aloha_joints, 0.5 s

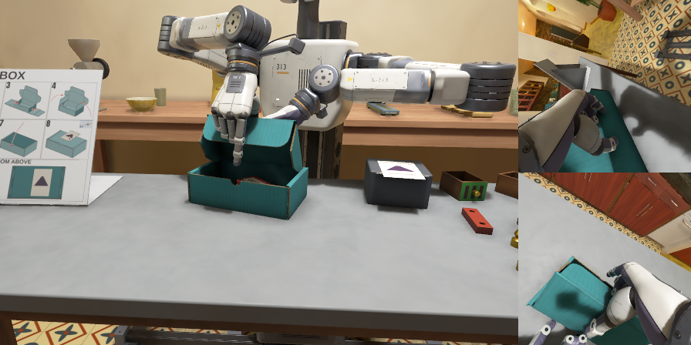R joints 104 3 -96 73 88 -80 61, 569 92 128, -29 -5 -95, 94 17 -30, 72, tips 15 -12 123, 16 106 124, 6 43 72, -10 40 66, -22 39 59. L joints 85 54 -89 132 58 -51 -4, 470 86 61, 49 7 -87, -14 99 0, 33, tips 15 -13 124, 15 -80 125, 6 -43 74, -10 -40 66, -21 -39 59. Torso joints 579. Base. Camera 1151 444 287, -83 -46 -31, -49 87 1
[1.490, 0.937, -1.561, 2.299, 1.017, -0.883, -0.066, 0.35, 0.015, -0.013, 0.124, 0.015, -0.080, 0.125, 0.006, -0.043, 0.074, -0.010, -0.040, 0.066, -0.021, -0.039, 0.059, 1.819, 0.052, -1.667, 1.276, 1.536, -1.392, 1.060, 0.74, 0.015, -0.012, 0.123, 0.016, 0.106, 0.124, 0.006, 0.043, 0.072, -0.010, 0.040, 0.066, -0.022, 0.039, 0.059, 0.579, 0.000, 0.000, 0.000]

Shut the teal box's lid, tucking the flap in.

[1.490, 0.936, -1.560, 2.298, 1.017, -0.885, -0.064, 0.35, 0.015, -0.013, 0.124, 0.014, -0.080, 0.125, 0.006, -0.043, 0.074, -0.010, -0.040, 0.066, -0.021, -0.039, 0.059, 1.745, -0.020, -1.662, 1.076, 1.602, -1.439, 0.922, 0.75, 0.015, -0.012, 0.123, 0.016, 0.106, 0.124, 0.006, 0.044, 0.076, -0.010, 0.040, 0.066, -0.021, 0.039, 0.059, 0.579, 0.000, 0.000, 0.000]
